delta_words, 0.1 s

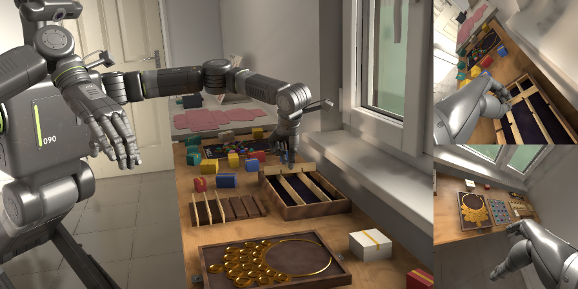R -210 209 712, -1 100 0, 79 0 -61, 96, tips 15 -12 123, 21 106 124, 4 106 125, -13 107 122, -28 104 102. L 182 402 1126, -1 99 -15, 16 -15 -98, 0, tips 15 -40 124, 24 -53 125, 6 -54 125, -10 -43 56, -22 -42 51. Base. Camera 466, -2 28 96, 100 8 0

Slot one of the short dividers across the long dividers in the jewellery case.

R right 0 L right 1 down 4 near 1 tipleft 1t502479491i497511495m499510495r500500500l501501500 B500500500
